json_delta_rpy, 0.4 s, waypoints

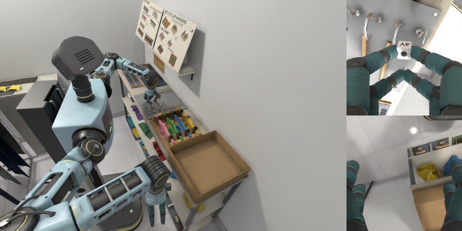R 290 -375 215, 0 0 -100, 0 100 0, 112, tips 19 -66 131, 19 66 131, -19 66 131, -19 -66 131. L 352 361 120, -1 17 -99, -85 -52 -8, 9, tips 18 12 129, 19 -13 130, -19 -4 127, -19 4 127. Base. Camera 260 -618 874, 20 71 -67, 98 -20 7

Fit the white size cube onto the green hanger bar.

{"right": {"position": {"x": 0.3, "y": -0.4, "z": -0.3}, "rotation": {"roll": 0.1, "pitch": 0.0, "yaw": 0.0}}, "left": {"position": {"x": 89.9, "y": -147.0, "z": 19.8}, "rotation": {"roll": -0.5, "pitch": 1.3, "yaw": -10.3}, "grip": 0.00, "thumb": {"thumb_x": 0.2, "thumb_y": -37.0, "thumb_z": -28.0}, "index": {"index_x": 0.0, "index_y": 50.0, "index_z": -58.0}, "middle": {"middle_x": 0.0, "middle_y": 42.0, "middle_z": -49.0}, "ring": {"ring_x": 0.0, "ring_y": -41.8, "ring_z": -49.0}}, "base": {"forward": -0.1, "left": 0.2, "turn_left": 0.0}}
